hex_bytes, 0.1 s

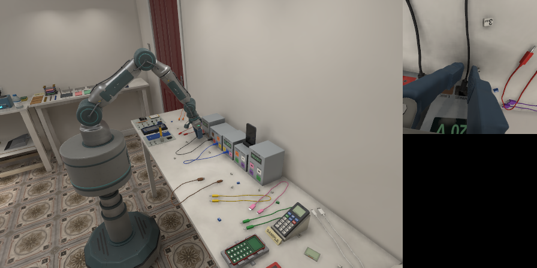R -55 747 1385, 17 97 19, -44 -10 89, 14. Base. Camera 776, -2 47 88, 100 5 0

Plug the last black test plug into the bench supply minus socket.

800800800800800800D7A800800800
